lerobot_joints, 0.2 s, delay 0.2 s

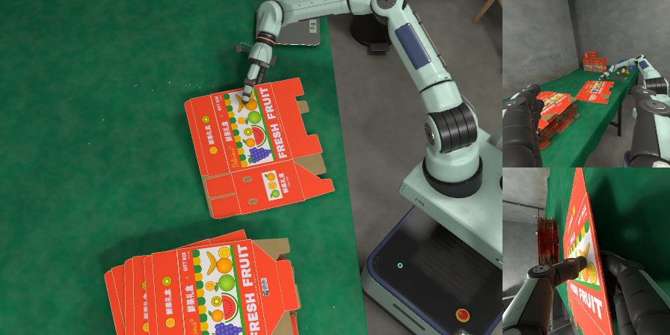R joints 124 55 73 76 -19 80 49, 306 -776 60, 82 34 -47, -40 -25 -88, 0, tips 0 -9 174, 15 11 178, -15 12 178. L joints 0 20 -11 88 23 122 -68, 546 118 422, -11 -99 -8, -99 12 -8, 152, tips 0 92 177, 15 -91 178, -15 -91 178. Torso joints 349. Camera 1142 10 1628, -37 -34 -87, -68 73 1
{"right_j1.pos": 124.1, "right_j2.pos": 54.8, "right_j3.pos": 73.1, "right_j4.pos": 75.6, "right_j5.pos": -18.8, "right_j6.pos": 80.1, "right_j7.pos": 49.1, "right_grip.pos": 0, "right_thumb_x.pos": 0.0, "right_thumb_y.pos": -9.1, "right_thumb_z.pos": 174.5, "right_index_x.pos": 15.2, "right_index_y.pos": 11.4, "right_index_z.pos": 178.0, "right_middle_x.pos": -15.2, "right_middle_y.pos": 11.5, "right_middle_z.pos": 178.0, "left_j1.pos": -0.5, "left_j2.pos": 20.4, "left_j3.pos": -11.5, "left_j4.pos": 88.0, "left_j5.pos": 22.8, "left_j6.pos": 122.0, "left_j7.pos": -68.3, "left_grip.pos": 100, "left_thumb_x.pos": 0.0, "left_thumb_y.pos": 92.0, "left_thumb_z.pos": 176.6, "left_index_x.pos": 15.2, "left_index_y.pos": -90.6, "left_index_z.pos": 178.0, "left_middle_x.pos": -15.2, "left_middle_y.pos": -90.6, "left_middle_z.pos": 178.0, "t1.pos": 348.8}

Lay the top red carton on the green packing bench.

{"right_j1.pos": 122.9, "right_j2.pos": 52.5, "right_j3.pos": 70.9, "right_j4.pos": 76.7, "right_j5.pos": -20.8, "right_j6.pos": 77.5, "right_j7.pos": 51.4, "right_grip.pos": 0, "right_thumb_x.pos": 0.0, "right_thumb_y.pos": 8.1, "right_thumb_z.pos": 165.4, "right_index_x.pos": 15.2, "right_index_y.pos": -4.1, "right_index_z.pos": 171.2, "right_middle_x.pos": -15.2, "right_middle_y.pos": -6.6, "right_middle_z.pos": 169.7, "left_j1.pos": -0.5, "left_j2.pos": 20.3, "left_j3.pos": -11.5, "left_j4.pos": 88.0, "left_j5.pos": 22.7, "left_j6.pos": 122.1, "left_j7.pos": -68.3, "left_grip.pos": 100, "left_thumb_x.pos": 0.0, "left_thumb_y.pos": 92.1, "left_thumb_z.pos": 176.5, "left_index_x.pos": 15.2, "left_index_y.pos": -90.6, "left_index_z.pos": 178.0, "left_middle_x.pos": -15.2, "left_middle_y.pos": -90.6, "left_middle_z.pos": 178.0, "t1.pos": 348.3}
